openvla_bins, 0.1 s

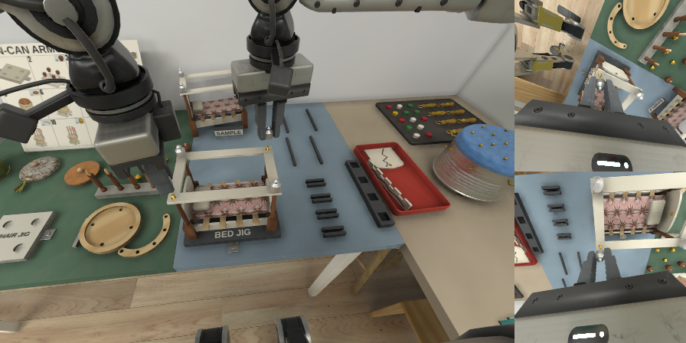R 21 -75 382, 0 66 75, -96 21 -18, 16. L -138 12 305, 0 66 75, -34 -71 62, 16. Base. Head -6 49. Camera 444, 0 -66 -75

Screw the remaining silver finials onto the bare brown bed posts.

128 129 129 128 128 128 1 128 129 129 128 128 128 1 128 128 128 128 128
